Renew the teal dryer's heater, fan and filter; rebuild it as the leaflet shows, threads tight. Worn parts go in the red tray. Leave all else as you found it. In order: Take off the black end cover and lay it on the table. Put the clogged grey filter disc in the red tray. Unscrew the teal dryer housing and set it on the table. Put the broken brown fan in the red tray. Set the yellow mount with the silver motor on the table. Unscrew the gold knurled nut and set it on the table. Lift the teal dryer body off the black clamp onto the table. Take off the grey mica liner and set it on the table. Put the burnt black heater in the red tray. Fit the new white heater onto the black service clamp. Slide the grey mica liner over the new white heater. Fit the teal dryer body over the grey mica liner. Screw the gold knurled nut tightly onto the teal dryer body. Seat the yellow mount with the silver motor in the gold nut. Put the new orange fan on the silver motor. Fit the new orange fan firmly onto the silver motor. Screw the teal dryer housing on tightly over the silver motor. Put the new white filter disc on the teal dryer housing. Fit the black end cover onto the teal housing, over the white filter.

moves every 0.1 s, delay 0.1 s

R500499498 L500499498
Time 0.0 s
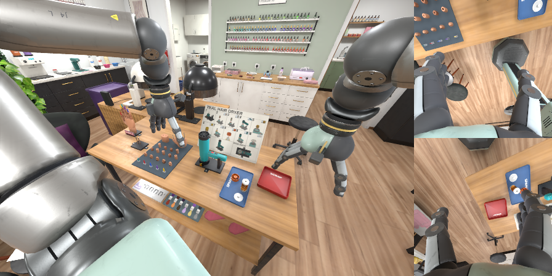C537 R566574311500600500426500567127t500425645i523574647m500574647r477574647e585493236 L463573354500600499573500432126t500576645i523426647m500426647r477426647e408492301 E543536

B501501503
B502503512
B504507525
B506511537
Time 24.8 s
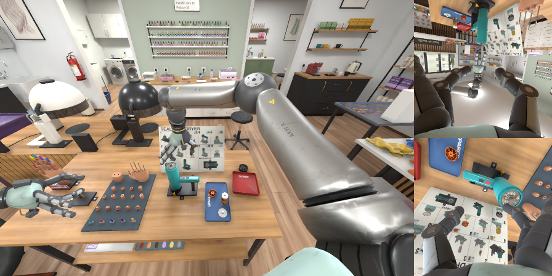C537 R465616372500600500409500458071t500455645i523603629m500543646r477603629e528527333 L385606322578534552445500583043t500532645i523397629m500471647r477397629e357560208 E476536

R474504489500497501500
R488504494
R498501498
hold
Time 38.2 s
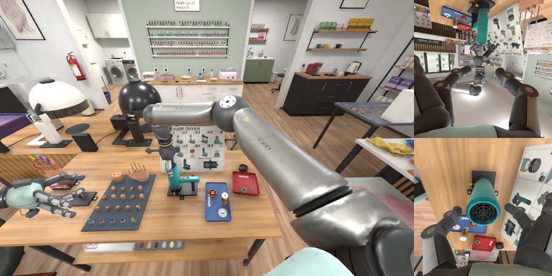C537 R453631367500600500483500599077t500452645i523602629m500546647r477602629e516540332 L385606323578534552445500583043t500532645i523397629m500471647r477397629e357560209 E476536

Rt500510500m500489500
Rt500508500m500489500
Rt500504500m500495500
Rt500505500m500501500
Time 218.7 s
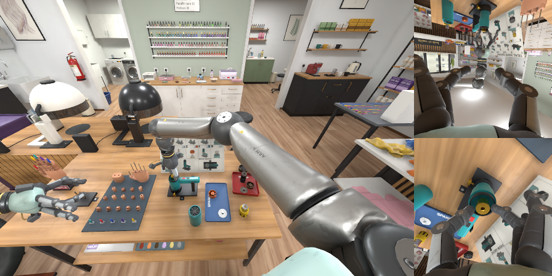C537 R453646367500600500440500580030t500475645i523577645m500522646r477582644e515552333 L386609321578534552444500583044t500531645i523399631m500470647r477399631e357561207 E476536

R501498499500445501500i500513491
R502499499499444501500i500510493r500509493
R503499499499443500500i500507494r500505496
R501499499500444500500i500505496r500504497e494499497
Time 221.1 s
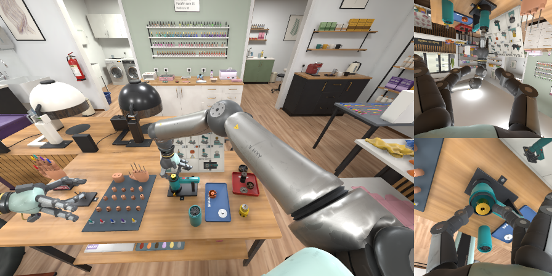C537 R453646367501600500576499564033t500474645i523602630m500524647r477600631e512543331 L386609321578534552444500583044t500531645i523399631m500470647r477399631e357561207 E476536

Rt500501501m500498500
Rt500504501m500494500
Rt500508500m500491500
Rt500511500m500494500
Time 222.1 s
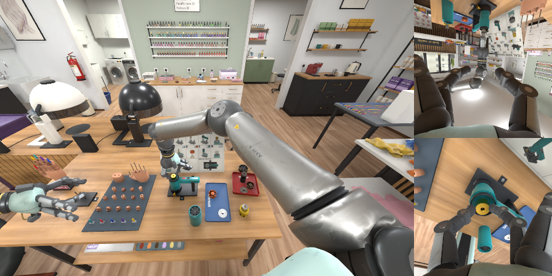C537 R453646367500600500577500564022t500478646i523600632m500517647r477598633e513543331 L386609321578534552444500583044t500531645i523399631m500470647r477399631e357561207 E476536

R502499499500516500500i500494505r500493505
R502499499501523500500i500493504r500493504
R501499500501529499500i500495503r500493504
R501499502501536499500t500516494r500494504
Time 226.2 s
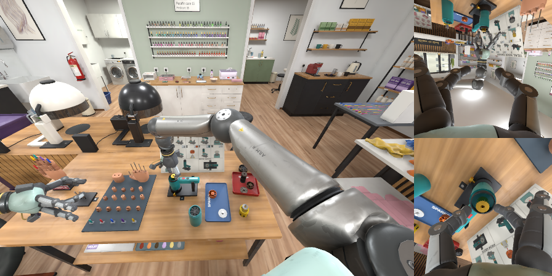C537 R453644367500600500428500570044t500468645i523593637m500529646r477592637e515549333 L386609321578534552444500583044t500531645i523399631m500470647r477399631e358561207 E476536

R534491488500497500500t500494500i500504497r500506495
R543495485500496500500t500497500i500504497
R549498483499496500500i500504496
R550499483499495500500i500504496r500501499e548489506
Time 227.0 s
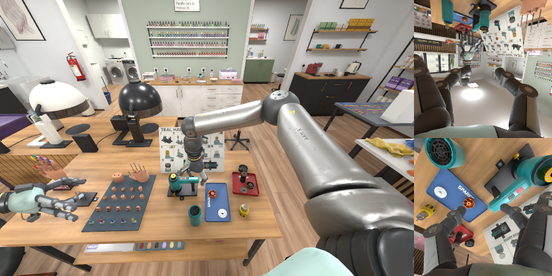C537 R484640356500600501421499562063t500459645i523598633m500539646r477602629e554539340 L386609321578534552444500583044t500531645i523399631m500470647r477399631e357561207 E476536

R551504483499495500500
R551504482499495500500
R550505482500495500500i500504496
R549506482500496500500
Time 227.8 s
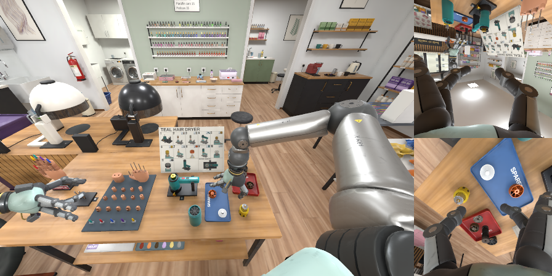C537 R527644342500600500414500551063t500459645i523598633m500539646r477602629e596543328 L386609321578534552444500583044t500531645i523399631m500470647r477399631e357561207 E476536

R532515487
R522515492500498499500
R511509496
hold
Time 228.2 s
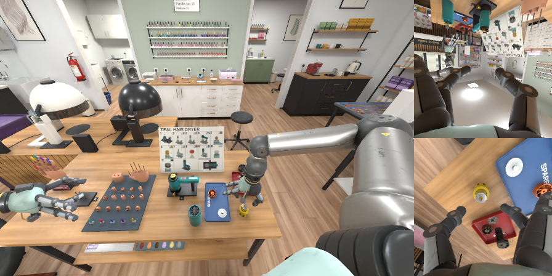C537 R544651336500600500411500546063t500459645i523599633m500539646r477602629e608549320 L386609321578534552444500583044t500531645i523399631m500470647r477399631e356561207 E476536

Ri500504496
hold
hold
hold
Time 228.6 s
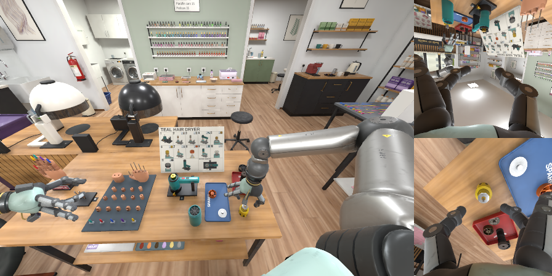C537 R545652336500600500411500545063t500459645i523598633m500539646r477602629e609549319 L386609321578534552444500583044t500531645i523399631m500470647r477399631e357561207 E476536

Ri500504496
R499500500
hold
hold
R501499499i500504496
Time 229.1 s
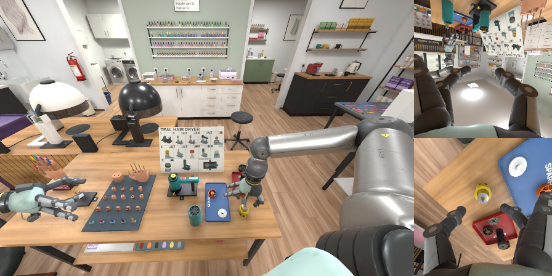C537 R544652336500600500411500545063t500459645i523598633m500539646r477602629e609549320 L386609321578534552444500583044t500531645i523399631m500470647r477399631e357561207 E476536

hold
R501503499
R500510499
R500515499i500504496e496511504
R500517499
R501518499
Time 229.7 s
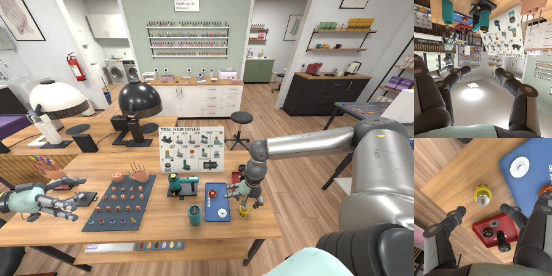C537 R544656336500600500411500545063t500459645i523598634m500539646r477602629e608551321 L386609321578534552444500583044t500531645i523399631m500470647r477399631e357561207 E476536

R501518499
R501517499i500504496
R501516499e497511501
R500516499e498512502
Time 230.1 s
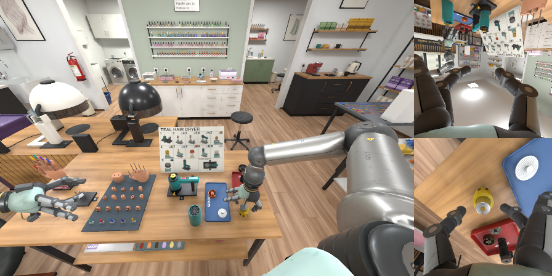C537 R544664336500600500411500545063t500459645i523597634m500539646r477602629e606555322 L386609321578534552444500583044t500531645i523399631m500470647r477399631e357561207 E476536

R501516499e497511502
R501512499i500504497e497507502
R500505499
hold
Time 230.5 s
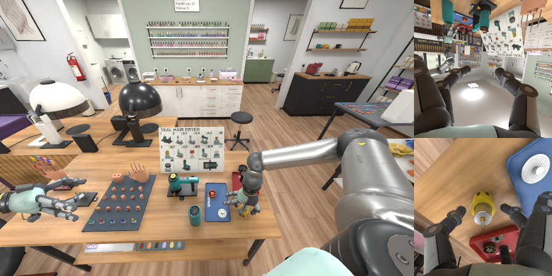C537 R544671336500600500411500546063t500459645i523597634m500539646r477602629e605560322 L386609321578534552444500583044t500531645i523399631m500470647r477399631e357561207 E476536

Ri500504496
hold
Rt500503500m500497500
Rt500507500m500493500
Rt500510500m500490500
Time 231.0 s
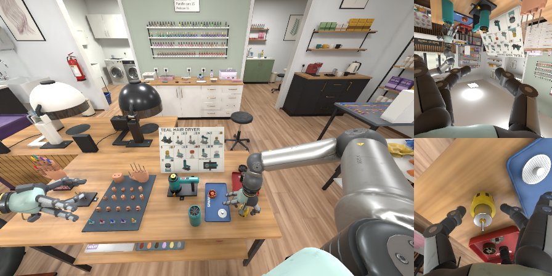C537 R544672336500600500411500545063t500459645i523599633m500539646r477602629e605560323 L386609321578534552444500583044t500531645i523399631m500470647r477399631e357561207 E476536

Rt500512500m500488500
Rt500505499i500504497m500492499r500500501
Rt500520494i500502499m500470490r500497503
Rt500509498i500503497m500486497r500499501
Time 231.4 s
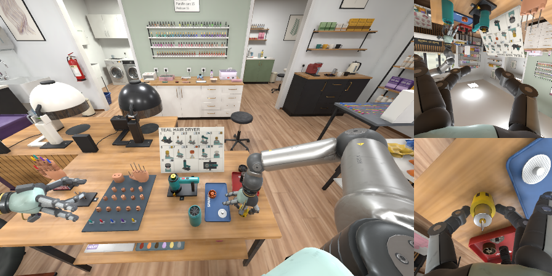C537 R544672336500600500411500545042t500469645i523599633m500529646r477603629e605560323 L386609321578534552444500583044t500531645i523399631m500470647r477399631e357561207 E476536

Rt500527490i500499501m500463483r500497503
Rt500542479i500497503m500445462r500497503
Rt500545475i500494504m500442456r500494505
R500494499t500543477i500493505m500443458r500493506
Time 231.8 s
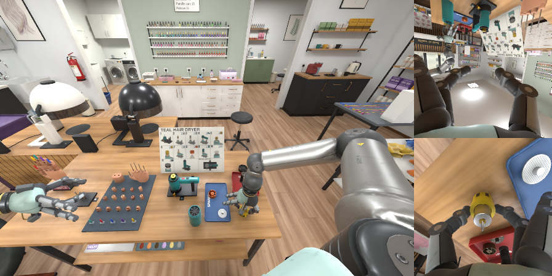C537 R544672336500600500411500545037t500472644i523598633m500526646r477599633e605560323 L386609321578534552444500583044t500531645i523399631m500470647r477399631e357561207 E476536

R499484500t500540480i500493505m500444462r500494504
R493475503t500538481i500493504m500446464r500495503
R482471506t500537482i500493504m500447466r500496503
R470469510t500536483i500493504m500448468r500494504
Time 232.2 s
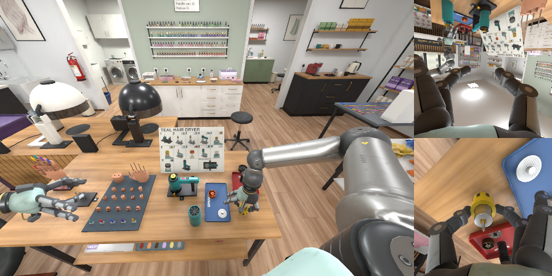C537 R543666336500600500411500545037t500472644i523590639m500526646r477590639e606558322 L386609321578534552444500583044t500531645i523399631m500470647r477399631e357561207 E476536

R461470513i500493504r500495503e467485522 Le499500503
R457473515t500535484i500493503m500449469r500499501e460484524
R455476515r500499500
R455478515
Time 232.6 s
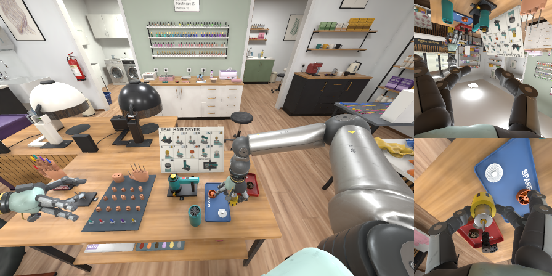C537 R530655341500600500411500545037t500472644i523582643m500526646r477585642e593552330 L386609321578534552444500583044t500531645i523399631m500470647r477399631e357561207 E476536

R455480515e454484517
R454481516500501501500i500499501r500497501e452480514
R454482516r500496502e453482510
R453483516e452490508
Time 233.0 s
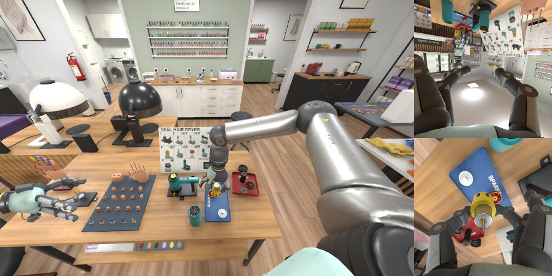C537 R507645348500600500411500546037t500472644i523578645m500526646r477584642e574545338 L386609321578534552444500583044t500531645i523399631m500470647r477399631e357561207 E476536

R453484516501500500500r500496502e450487505
R453485516e448485502
R453486517e448490499
R453488517e449497497
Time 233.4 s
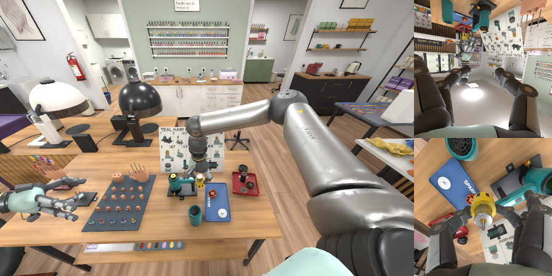C537 R486638355500600500411500546037t500472644i523578645m500526646r477579645e553539340 L386609321578534552444500583044t500531645i523399631m500470647r477399631e357561207 E476536

R452490517e447501494
R454492516e446501490
R457495515
R463499513
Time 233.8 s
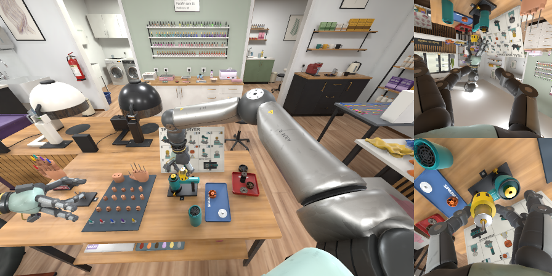C537 R465634363500600500411500546037t500472644i523578645m500526646r477579645e531538337 L386609321578534552444500583044t500531645i523399631m500470647r477399631e357561207 E476536

R474505510
R486507506
R495503502
hold
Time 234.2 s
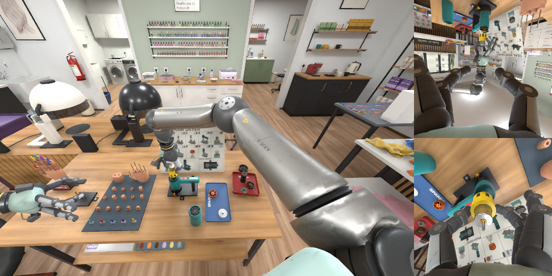C537 R453635367500600500411500546037t500472644i523578645m500526646r477579645e516542332 L387609321578534552444501583044t500531645i523399631m500470647r477399631e358561207 E476536

hold
hold
hold
hold
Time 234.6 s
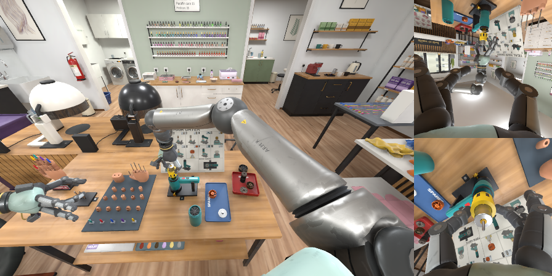C537 R452635367500600500411500546037t500472644i523578645m500526646r477579645e515542332 L386609321578534552444500583044t500531645i523399631m500470647r477399631e357561207 E476536

R503500499
R503500499500501500500
hold
hold
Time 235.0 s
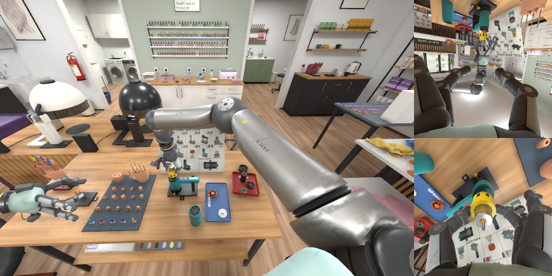C537 R453636367500600500412500547037t500472644i523578645m500526646r477579645e516542332 L386609321578534552444500583044t500531645i523399631m500470647r477399631e357561207 E476536

hold
R501502498
R501506498
R502508499
R502508499
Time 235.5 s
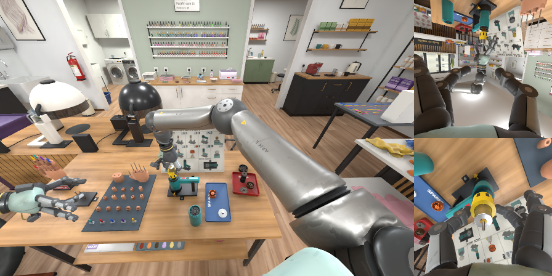C537 R452636367500600500412500547037t500472644i523578645m500526646r477579645e515543332 L386609321578534552444500583044t500531645i523399631m500470647r477399631e357561207 E476536

R502508499
R502509499
R502510499
R501510499
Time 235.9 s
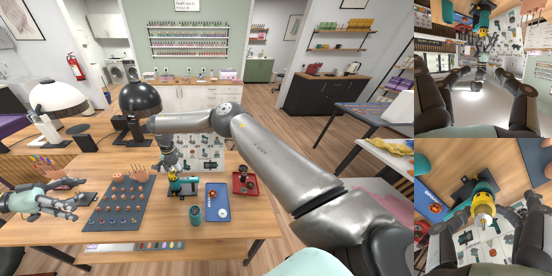C537 R453641367500600500412500547037t500472644i523578645m500527646r477579645e515545332 L386609321578534552444500583044t500531645i523399631m500470647r477399631e357561207 E476536

R502506499
hold
hold
hold
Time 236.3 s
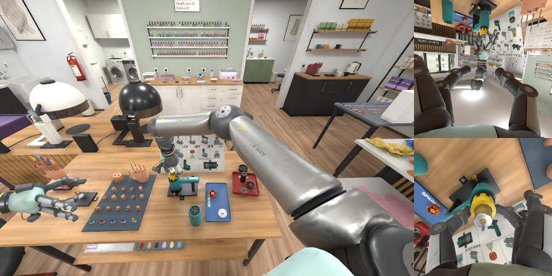C537 R452644367500600500412499547037t500472644i523578645m500526645r477579645e515547333 L386609321578534552444500583044t500531645i523399631m500470647r477399631e357561207 E476536

R502501499500499500500t500519494m500470489
R502500499t500501500m500499500
Rt500499500m500500501
Rm500501500
R502500498t500500499
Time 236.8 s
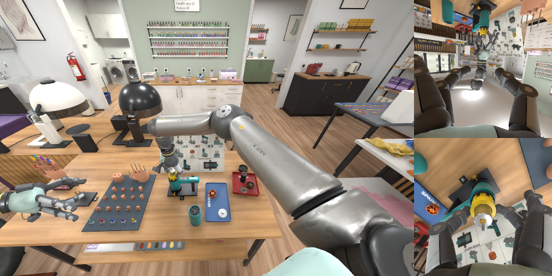C537 R452644367499600501411499546041t500470644i523578645m500529646r477579645e515547333 L386609321578534552444500583044t500531645i523399631m500470647r477399631e357561207 E476536

Rt500499500
R502499499t500495500i500502499m500504500r500502499
R502498499t500490501i500513493m500509500r500512493
R502491499t500489501i500517490m500510500r500515491
R502482499t500493501i500516490m500506500r500516490
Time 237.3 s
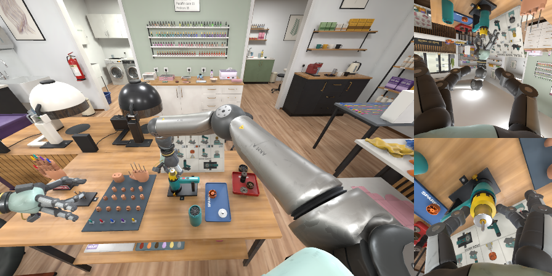C537 R453644367500600500411500546049t500466644i523581644m500533646r477582643e515547333 L386609321578534552444500583044t500531645i523399631m500470647r477399631e357561207 E476536

R502473499t500497500i500513491r500513491
R501468499i500509493r500509493
R502467499500499500500i500506495
R505468499499497500500r500503497e500481496
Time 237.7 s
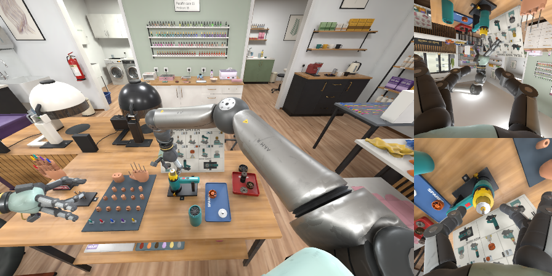C537 R453633367500600501411499546061t500460645i523600632m500538646r477599632e516541332 L386609321578534552444500583044t500531645i523399631m500470647r477399631e357561207 E476536

R518471497499487500500i500504497e516477501
R533476494500475500500e532476506
R546486492500466500500i500502498e544479508
R553494491499460500500e548481506
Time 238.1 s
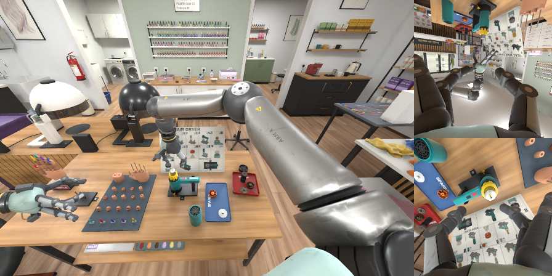C537 R460621366500600500404500528061t500460644i523602630m500538646r477602629e526531333 L387609321578534552444501583044t500531645i523399631m500470647r477399631e358561207 E476536

R554504490499458500500e547486504
R552512489499459500500e544492502
R548520490499462500500
R545526491500465500500e536512504
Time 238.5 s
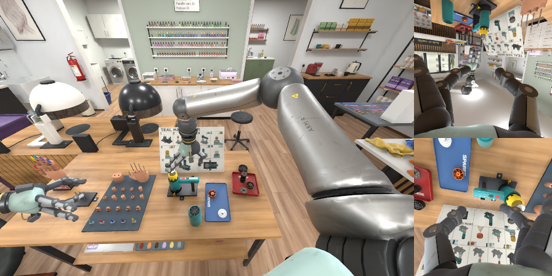C537 R482623362499600500406500467061t500460644i523602629m500538646r477602629e547524335 L386609321578534552444500583044t500531645i523399631m500470647r477399631e357561207 E476536

R541534492500468500500e532522506
R536540493499472500500e527532507
R530546494499478500500
R523548496500483500500
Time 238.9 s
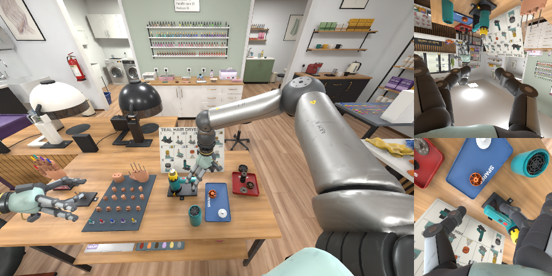C537 R499637359500600500432499427061t500460644i523602629m500538646r477602629e563532338 L386609321578534552444500583044t500531645i523399631m500470647r477399631e357561207 E476536

R515548497501488500500e505532505
R510547497500492500500e500536505
R506540497500496500500
R503529499
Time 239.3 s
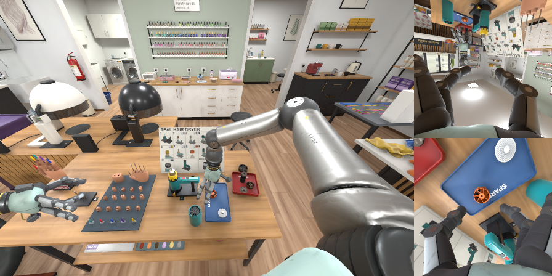C537 R506656358500600500446500416061t500460644i523602629m500538646r477602629e566546340 L386609321578534552444500583044t500531645i523399631m500470647r477399631e357561207 E476536

R502516499
hold
hold
hold
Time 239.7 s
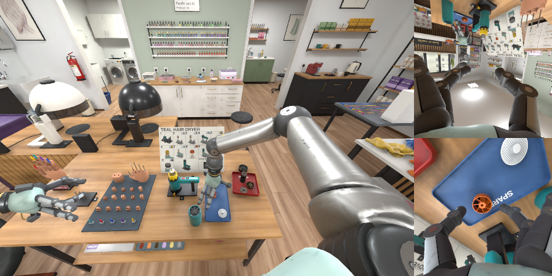C537 R507667358500600500448500414061t500460644i523602629m500538646r477602629e565551340 L386609321578534552444500583044t500531645i523399631m500470647r477399631e357561207 E476536

hold
hold
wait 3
R499504502
R497510503
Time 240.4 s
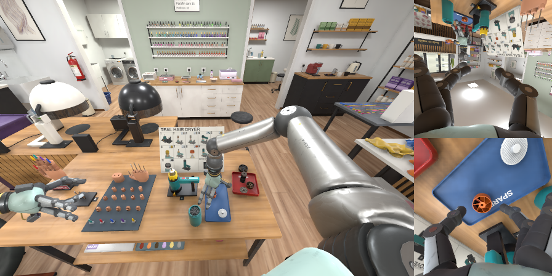C537 R506667358500600500448500415061t500460644i523602629m500538646r477602629e565551340 L386609321578534552444500583044t500531645i523399631m500470647r477399631e357561207 E476536

R497513502
R499513501
R501512500
R501511499
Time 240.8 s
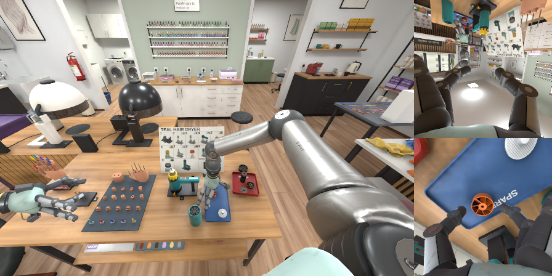C537 R505672359500600500448500415061t500460644i523602629m500538646r477602629e562555340 L386609321578534552444501583044t500531645i523399631m500470647r477399631e357561207 E476536

R501506499
R501502499
hold
hold
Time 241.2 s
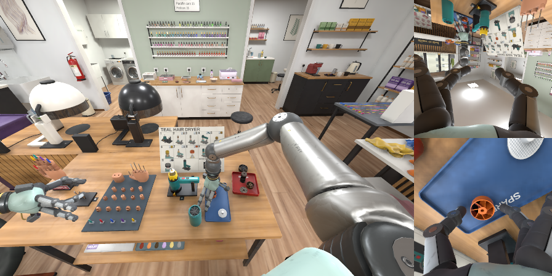C537 R505675359500600500448500415061t500460644i523602629m500538646r477602629e561557341 L386609321578534552444500583044t500531645i523399631m500470647r477399631e357561207 E476536

Rt500502500m500498500
Rt500505500m500495500
Rt500508500m500492500
Rt500511500m500489500
Rt500511500m500489500
Rt500505500m500493499
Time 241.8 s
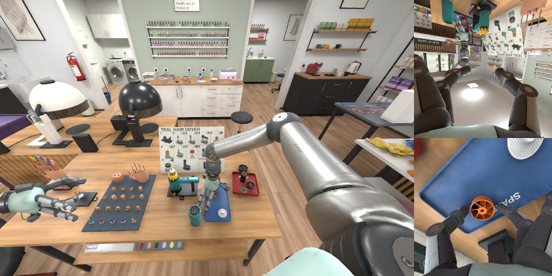C537 R505675359500600500448500415048t500466645i523602629m500531646r477602629e561557341 L386609321578534552444500583044t500531645i523399631m500470647r477399631e357561207 E476536

Rt500520494i500496503m500471489r500497503
Rt500536484i500494505m500449470r500495505
R501498500t500545474i500494505m500441454r500494505
R501490500i500494505m500443456r500494505
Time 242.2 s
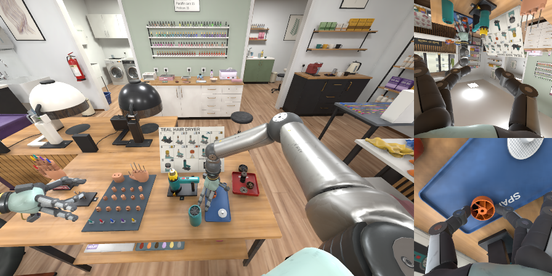C537 R505675359500600500448500415037t500471644i523599632m500525645r477600631e561557341 L386609321578534552444500583044t500531645i523399631m500470647r477399631e357561207 E476536

R501479500t500545474i500494505m500441454r500494505
R499468500i500493505r500493505e502480499
R496461500i500493504r500493505e501476499
R490456501e496476499
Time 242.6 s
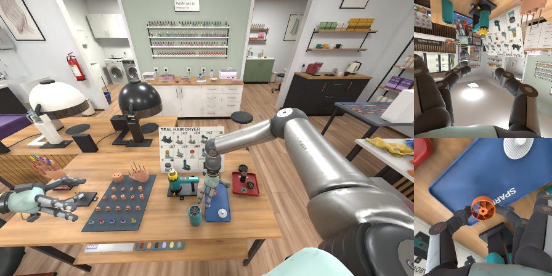C537 R505666359500600500448500415036t500473643i523592638m500526645r477593637e563551340 L386608321578534552444500583044t500531645i523399631m500470647r477399631e357560207 E476536

R484453502i500494503r500496503e491476499
R478454503i500493504e484476498
R473457504t500543475i500493504r500499500
R467459506i500494503r500501499
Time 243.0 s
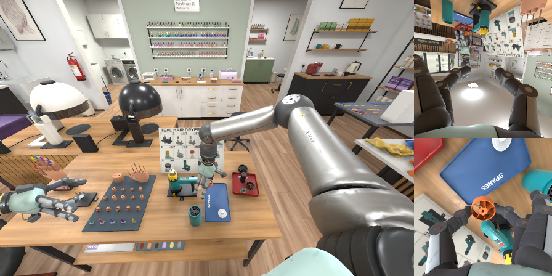C537 R498648360500600500448500415036t500473643i523584642m500526645r477588641e561541340 L386609321578534552444500583044t500531645i523399631m500470647r477399631e357561207 E476536

R464464506500501500500
R460468506
R458471506500501500500
R456476507
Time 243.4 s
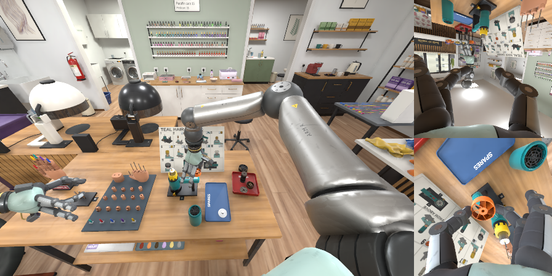C537 R485633362500600500447500415036t500473643i523579645m500526645r477585643e548533338 L386609321578534552444500583044t500531645i523399631m500470647r477399631e357560207 E476536

R453480507500501500500
R455487507
R459493506
R469503504
